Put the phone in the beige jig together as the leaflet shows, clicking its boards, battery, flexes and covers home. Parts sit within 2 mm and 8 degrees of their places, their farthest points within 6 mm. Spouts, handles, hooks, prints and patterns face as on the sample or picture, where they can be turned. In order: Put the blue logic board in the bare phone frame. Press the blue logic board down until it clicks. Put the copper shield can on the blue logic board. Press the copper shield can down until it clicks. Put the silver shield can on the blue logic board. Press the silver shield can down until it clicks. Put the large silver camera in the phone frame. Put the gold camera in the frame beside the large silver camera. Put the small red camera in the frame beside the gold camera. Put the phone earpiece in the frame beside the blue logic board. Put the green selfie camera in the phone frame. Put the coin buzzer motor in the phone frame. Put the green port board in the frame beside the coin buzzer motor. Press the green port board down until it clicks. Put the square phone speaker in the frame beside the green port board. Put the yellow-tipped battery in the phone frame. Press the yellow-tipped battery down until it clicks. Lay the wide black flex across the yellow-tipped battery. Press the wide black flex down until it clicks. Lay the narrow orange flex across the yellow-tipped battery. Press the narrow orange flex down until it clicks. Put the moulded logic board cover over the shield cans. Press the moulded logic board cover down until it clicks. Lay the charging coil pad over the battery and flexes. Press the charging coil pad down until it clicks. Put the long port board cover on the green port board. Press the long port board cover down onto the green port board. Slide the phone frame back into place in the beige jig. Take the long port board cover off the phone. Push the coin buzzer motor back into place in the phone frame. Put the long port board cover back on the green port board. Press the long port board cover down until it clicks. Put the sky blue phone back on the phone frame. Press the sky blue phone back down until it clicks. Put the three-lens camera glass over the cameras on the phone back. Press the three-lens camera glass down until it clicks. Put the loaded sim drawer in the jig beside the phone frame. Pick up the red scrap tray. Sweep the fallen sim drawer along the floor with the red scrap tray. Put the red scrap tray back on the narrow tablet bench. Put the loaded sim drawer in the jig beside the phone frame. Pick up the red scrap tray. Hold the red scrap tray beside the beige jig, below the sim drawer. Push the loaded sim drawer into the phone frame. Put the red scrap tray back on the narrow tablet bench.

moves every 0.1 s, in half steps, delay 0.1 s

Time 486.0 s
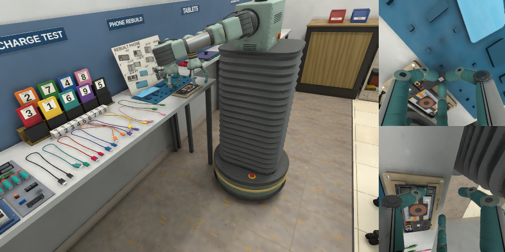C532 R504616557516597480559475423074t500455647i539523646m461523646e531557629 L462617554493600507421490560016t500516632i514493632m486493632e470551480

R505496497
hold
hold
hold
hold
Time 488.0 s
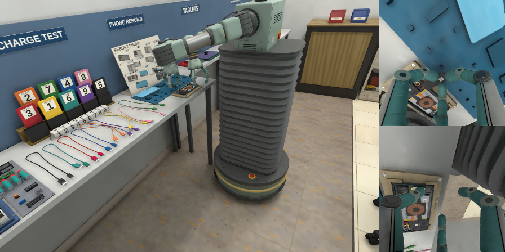C532 R504616555515597480559475423075t500454647i539523646m461523646e531557628 L462617554493600507421490560016t500516632i514493632m486493632e470551480

hold
hold
R504498498t500503500
hold
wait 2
R504498500
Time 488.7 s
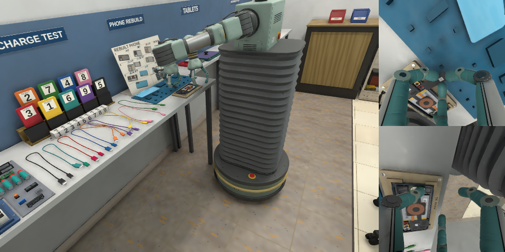C532 R504616555515597480559475423075t500454647i539523646m461523646e531557628 L462617554493600507421490560016t500516632i514493632m486493632e470551480

R505498502
R506498503t500504499
R506498503
R506498503
Rt500504500
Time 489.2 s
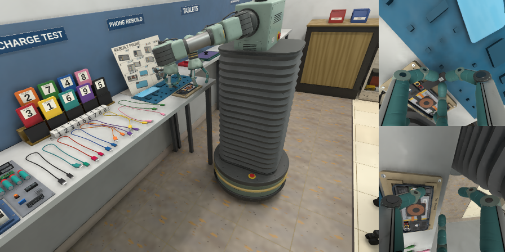C532 R505616556515597480559475423075t500455646i539523646m461523646e531557628 L462617554493600507421490560016t500516632i514493632m486493632e470551480

hold
R504498500
hold
hold
Rt500499500i503502500m497501500
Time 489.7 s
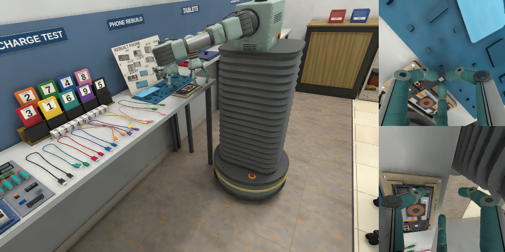C532 R505616556515597480559475423074t500455647i539523646m461523646e531558629 L462617554493600507421490560016t500516632i514493632m486493632e470551480

hold
Rt500498500
hold
Rt500498500
hold
R503496501t500498500
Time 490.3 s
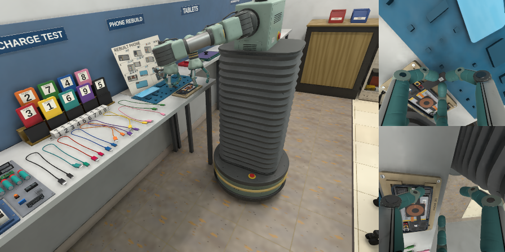C532 R505616556516597480559475423080t500453647i542524646m458524646e531558629 L462617554493600507421490560016t500516632i514493632m486493632e470551480

R501494502t500498500
R501490502t500498500
R501486502t500498500
R503484501t500499500
R502486499
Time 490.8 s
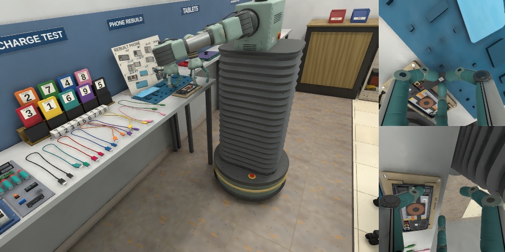C532 R505615556516597480559475423081t500451647i542524646m458524646e531557629 L462617554493600507421490560016t500516632i514493632m486493632e470551480

hold
hold
hold
R502498508503506501500t500503500i497498500m503499500
R502498517508512502500t500506499i492495499m508496499
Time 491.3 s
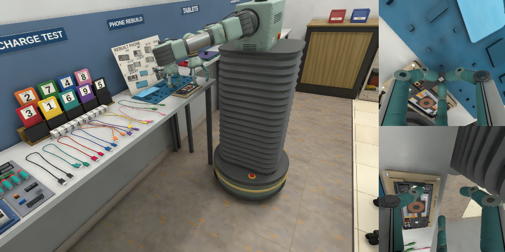C532 R505614556516597480559475423081t500451647i542524646m458524646e531556629 L462617554493600507421490560016t500516632i514493632m486493632e470551480

R504500528515520503500t500523495i472484492m528484492
R507500533521526505500t500508499i491495499m509495499
R507502537525530504500t500495502i507504502m493504502
R506502540525532504500t500488503
R503502539525532504500
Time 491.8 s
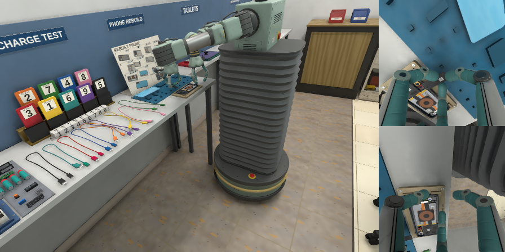C532 R505614563510599492543488411061t500459646i532519646m468519646e531553630 L462617554493600507421490560016t500516632i514493632m486493632e470551480

R504502537524530503500
R503500530520524503500
R504500523515518503500
R503506514510510501500
R504510507
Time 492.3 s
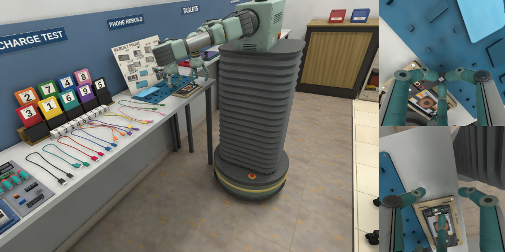C532 R505615571507600506524504403074t500455647i539522647m461522647e530550631 L462617554493600507421490560016t500516632i514493632m486493632e470551480

R503508501
hold
hold
hold
R504498498500496500500
R504500495500494500500
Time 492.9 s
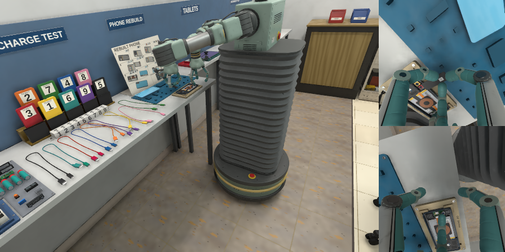C532 R505617571508599507524505403074t500455647i539522647m461522647e530550630 L462617554493600507421490560016t500516632i514493632m486493632e470551480

R503500494500494500500
R503500494
R504502495
hold
hold
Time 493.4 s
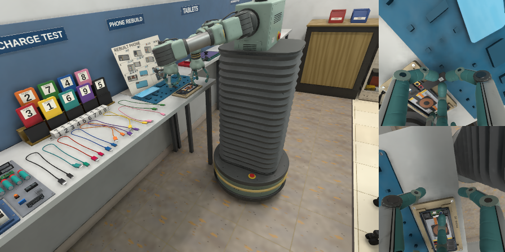C532 R505618570508599508527505404074t500455647i539522647m461522647e529551629 L462617554493600507421490560016t500516632i514493632m486493632e470551480

R504498503
hold
R505498504
R503498505
R503498505
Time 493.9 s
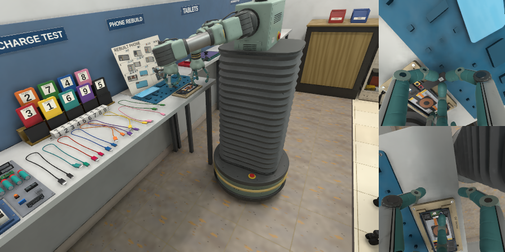C532 R506618570508599508527505404074t500455647i539522647m461523647e530551629 L462617554493600507421490560016t500516632i514493632m486493632e470551480

R501498506
R501498506
R498498505
R500498504
R500498504
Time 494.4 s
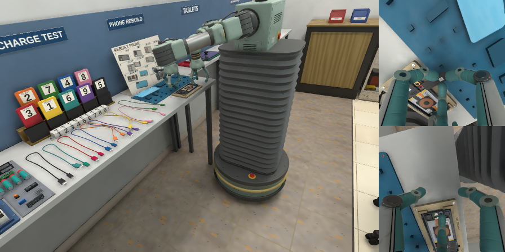C532 R505618571508599508527505404074t500455647i539522647m461523647e530551630 L462617554493600507421490560016t500516632i514493632m486493632e470551480

hold
R501498502
hold
Rm500499500
hold
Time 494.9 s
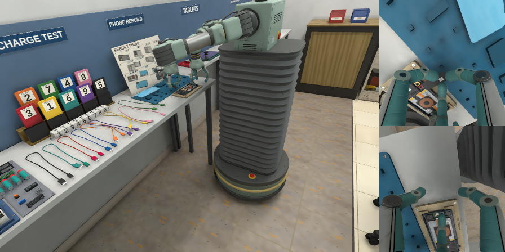C532 R505618572508599508527505404074t500455647i539522647m461523647e530551630 L462617554493600507421490560016t500516632i514493632m486493632e470551480

hold
hold
R504498503
hold
R505498504
hold
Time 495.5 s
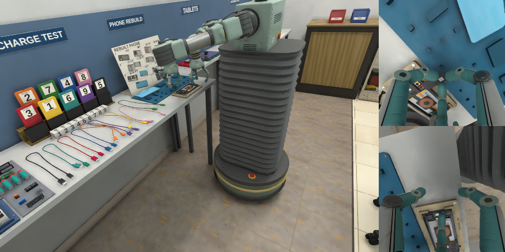C532 R505618572507599508527505404074t500455647i539522647m461522647e530551631 L462617554493600507421490560016t500516632i514493632m486493632e470551480

R504496503
hold
R504496500
R506496499m501500500
R508496498
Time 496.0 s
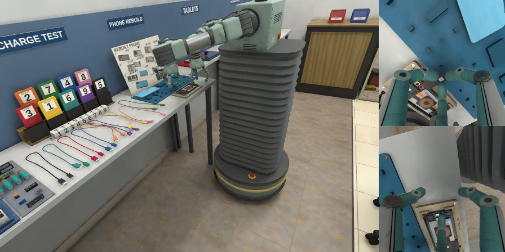C532 R505618572508599508527505404074t500455647i539522647m460522647e530550631 L462617554493600507421490560016t500516632i514493632m486493632e470551480

R508496498
R507496496
R507496496m502499500
R507498496
hold
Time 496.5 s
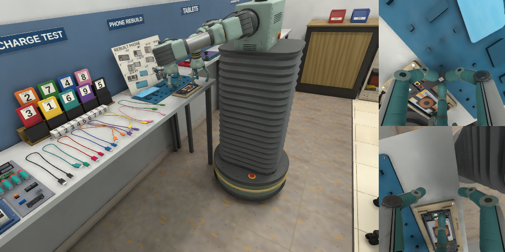C532 R506617571508599508527505404074t500455647i539522647m460523647e530550631 L462617554493600507421490560016t500516632i514493632m486493632e470551480

R504498500
hold
Rm500501500
hold
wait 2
R503492501
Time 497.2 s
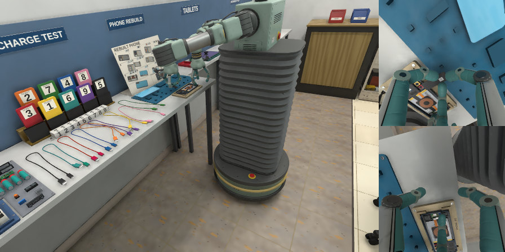C532 R507617571508599508527505404074t500455647i539522647m462523647e530551631 L462617554493600507421490560016t500516632i514493632m486493632e470551480

R503488501
R501484502
R500486500
R501488497497494499500
R502492492493486499500
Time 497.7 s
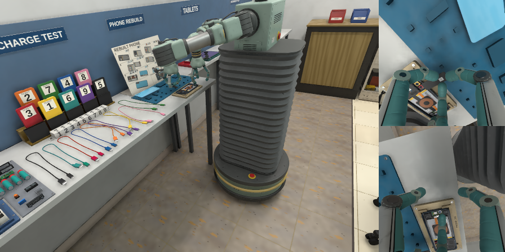C532 R506616571508599508527505404074t500455647i539522647m462523647e530549631 L462617554493600507421490560016t500516632i514493632m486493632e470551480

R503494489490478499500
R501496486486474496500
R502494483485468494500
R500494479483464493500
R502494478483462493500
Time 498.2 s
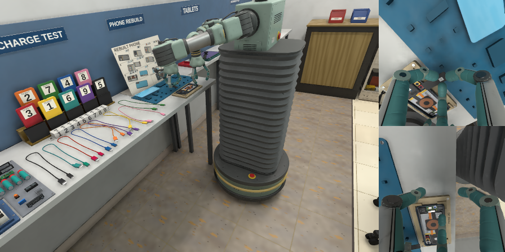C532 R506615569509600502540498409074t500455647i539522647m462523647e530549631 L462617554493600507421490560016t500516632i514493632m486493632e470551480

R501494477481462494500e501510497
R502494478482462496500e499510494
R502496478484462495500e500510491 Le498496501
R501496481484466495500
R501496481485470494500
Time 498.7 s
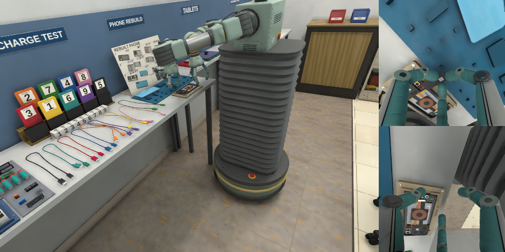C532 R506614563515598491568483429074t500455647i539522647m462523647e530551630 L462617554493600507421490560016t500516632i514493632m486493632e470551480

R501496486488474495500
R500496488492480498500
R502504495495488498500
R504510498
R504510500
